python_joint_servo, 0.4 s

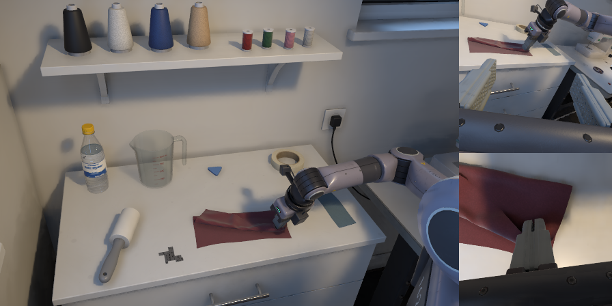R joints 72 55 -75 113 -122 92 85, 475 -300 24, 33 -20 -92, -50 -86 1, 2. L joints 11 28 0 124 -77 70 -37, 380 122 158, 19 -98 -7, -97 -20 13, 94. Torso joints 333. Camera 247 466 772, 38 -74 -56, -87 -49 5
right.servo_j([1.258, 0.967, -1.314, 1.967, -2.132, 1.609, 1.478])
right.gripper.move(0.002)
left.servo_j([0.189, 0.495, 0.007, 2.167, -1.341, 1.213, -0.644])
left.gripper.move(0.094)
torso.move(0.333)

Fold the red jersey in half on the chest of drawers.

right.gripper.move(0.018)
